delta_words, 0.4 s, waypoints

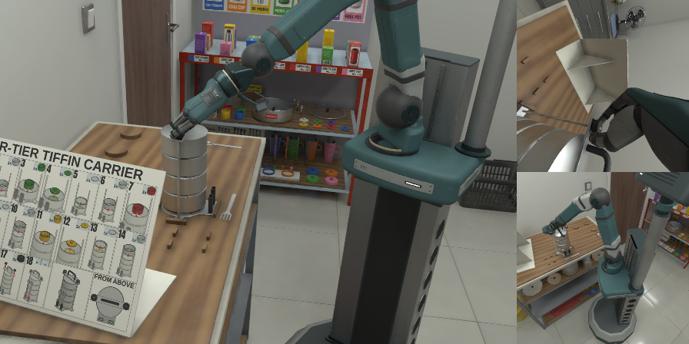R -147 473 1132, -58 74 33, -50 0 -87, 11, tips 16 28 124, 15 64 125, 6 44 73. Base. Camera 1620, 3 45 90, 100 -6 0

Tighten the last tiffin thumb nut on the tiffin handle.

R left 2 up 1 away 1 tipnear 16 cw 21 tipright 18 close 11t501520494i503480493m500500496 B500500500
